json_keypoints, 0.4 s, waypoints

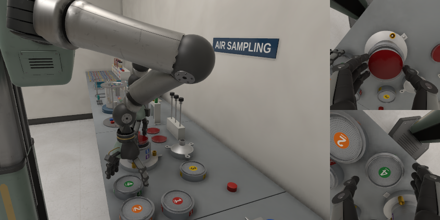R 267 -169 57, 1 -1 -100, -69 72 -1, 123, tips 0 -71 145, 23 70 147, 0 70 147, -23 70 147. L 347 -2 125, -2 -1 -100, 73 69 -2, 82, tips 0 51 145, 23 -44 147, 0 -48 147, -23 -43 147. Base. Camera 152 -817 527, 34 88 -32, 93 -36 2
{"right": {"points": [265.5, -168.3, 176.5, 316.5, -220.7, 57.4, 216.8, -117.7, 55.7], "thumb": [0.0, -71.2, 144.8], "index": [23.0, 69.7, 146.5], "middle": [0.0, 69.9, 146.8], "ring": [-23.0, 69.7, 146.5]}, "left": {"points": [348.7, -1.3, 244.7, 383.8, 32.4, 123.9, 310.0, -37.2, 125.6], "thumb": [0.0, 51.1, 145.4], "index": [23.0, -44.0, 147.1], "middle": [0.0, -48.1, 146.6], "ring": [-23.0, -43.0, 147.1]}, "base": [0.0, 0.0, 0.000]}

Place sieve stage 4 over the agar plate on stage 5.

{"right": {"points": [265.4, -169.8, 146.3, 313.4, -219.1, 27.0, 219.6, -122.0, 25.5], "thumb": [0.0, -65.2, 144.8], "index": [23.0, 64.7, 146.5], "middle": [0.0, 64.9, 146.8], "ring": [-23.0, 64.7, 146.5]}, "left": {"points": [348.3, 0.5, 229.5, 378.0, 29.2, 108.8, 315.1, -30.3, 110.2], "thumb": [0.0, 48.1, 145.4], "index": [23.0, -43.0, 147.1], "middle": [0.0, -45.1, 146.6], "ring": [-23.0, -42.0, 147.1]}}
